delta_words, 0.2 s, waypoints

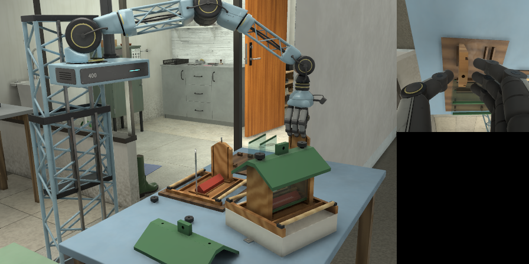R 421 441 1677, -4 100 -4, -56 -5 -82, 36, tips 0 -31 176, 30 29 178, 0 29 178, -30 29 178. Base. Camera 609, -1 25 97, 100 3 0

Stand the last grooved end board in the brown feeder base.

R down 23 tipright 1 close 1t500500500i500500500m500500500r500500500 B500500500
